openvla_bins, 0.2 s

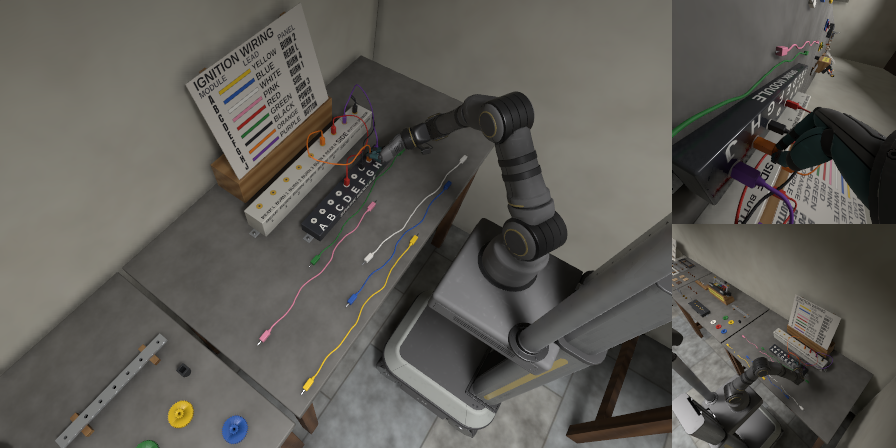R 105 -217 1241, -67 -13 73, -59 69 -42, 0, tips 10 32 105, 14 45 106, 6 37 57. Base. Camera 1873, 1 -52 -85

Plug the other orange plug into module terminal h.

129 130 130 128 128 128 0 128 128 128 128 128 128 128 128 127 128 128 128
